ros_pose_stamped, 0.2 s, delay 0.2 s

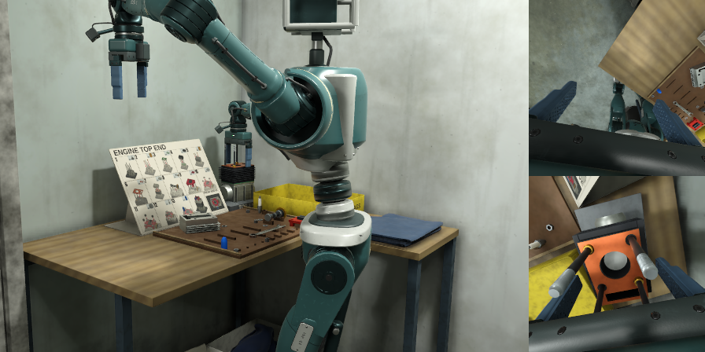R 423 -641 992, 0 0 -100, 85 -53 0, 106. L 430 231 1283, 0 0 -100, 0 -100 0, 110. Base. Camera -190 1443 1330, 23 -96 -18, -97 -24 2
right_pose: {position: {x: 0.4233, y: -0.6413, z: 0.9920}, orientation: {x: 0.875, y: 0.485, z: -0.001, w: 0.000}}
right_gripper: {position: 0.1057}
left_pose: {position: {x: 0.4296, y: 0.2307, z: 1.2827}, orientation: {x: 1.000, y: 0.001, z: 0.000, w: 0.000}}
left_gripper: {position: 0.1100}
base: {forward: 0.0000, left: 0.0000, turn_left: 0.000}

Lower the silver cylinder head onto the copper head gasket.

right_pose: {position: {x: 0.4234, y: -0.6422, z: 1.0261}, orientation: {x: 0.875, y: 0.484, z: 0.000, w: 0.001}}
left_pose: {position: {x: 0.4296, y: 0.2307, z: 1.2828}, orientation: {x: 1.000, y: 0.001, z: 0.000, w: 0.000}}
base: {forward: 0.0000, left: -0.0001, turn_left: 0.000}
